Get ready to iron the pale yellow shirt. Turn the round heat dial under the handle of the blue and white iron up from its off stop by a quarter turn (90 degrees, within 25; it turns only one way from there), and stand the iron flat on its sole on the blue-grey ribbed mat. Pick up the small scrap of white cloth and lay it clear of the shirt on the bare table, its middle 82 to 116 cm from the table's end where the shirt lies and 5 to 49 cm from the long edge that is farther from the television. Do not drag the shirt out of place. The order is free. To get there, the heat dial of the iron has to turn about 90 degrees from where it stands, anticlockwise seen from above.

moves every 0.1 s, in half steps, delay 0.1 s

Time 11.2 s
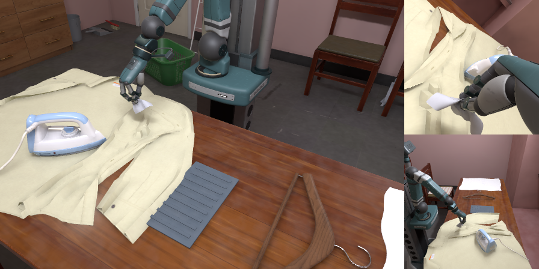C536 R450636479502600504436504424000t514539625i523548625m504549625e512531556

R601504445500470498500
R604504449500468498500
R606506454500468498500
R607508456500468498500
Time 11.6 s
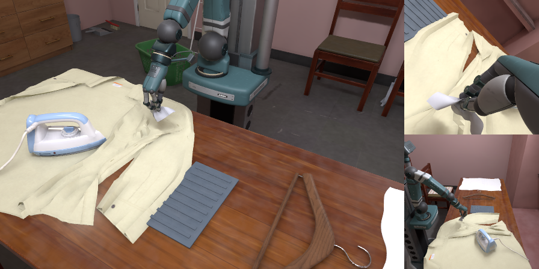C536 R470637469502600506454506411000t514539625i523548625m504550625e513531557

R609510460500468498500
R610510462498468498500
R613510467498468500500
R613512471498468500500
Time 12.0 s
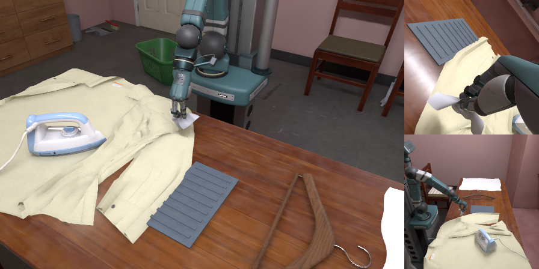C536 R491638462501600506476506403000t514539625i523548625m504550625e512531556

R612512473498470498500
R612512473498470498500
R614514475496470497500
R612518475496470499500
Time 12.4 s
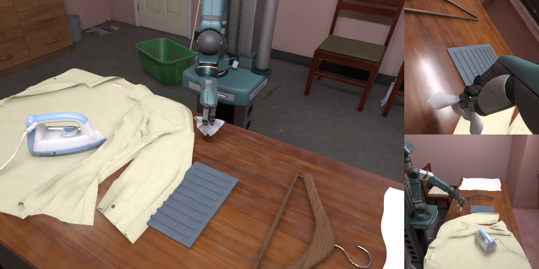C536 R513641457499600505499505400000t514539625i523548625m504550625e512532551

R600532473496474499500t503515495i497491496
R582548472494480497500
R553560477494490497500
R527562482492496497500
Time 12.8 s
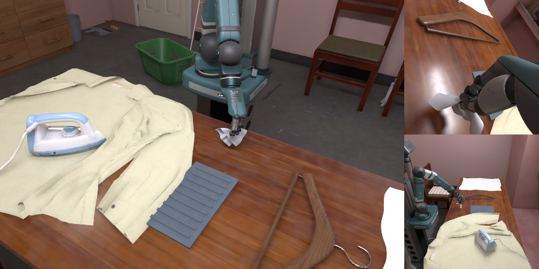C536 R531648451499600502515502401000t513539625i521549625m504550625e514533538

R513558486
R506548489496500499500
R504534490
R501524492498500500500m501496498
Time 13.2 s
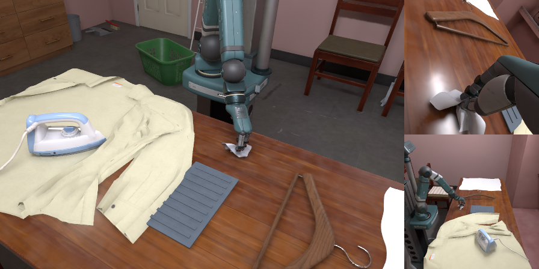C536 R533660448500600499516499401000t513539625i521549625m504550625e516536527

R501512496t503506498i500499500m501503500
Rt502489500i500516502m500512500
Rt502478500i500527500m500522500
R500500500t502475500i499526499
